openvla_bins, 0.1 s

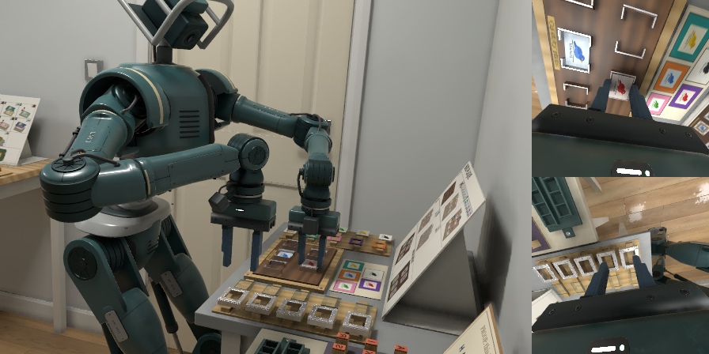R -47 158 970, -7 97 21, -96 -13 27, 43. L 104 194 1203, -6 97 22, 95 13 -28, 33. Base. Camera 1282, 6 -97 -22

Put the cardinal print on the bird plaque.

128 128 128 128 128 128 100 128 130 128 128 128 128 63 128 128 128
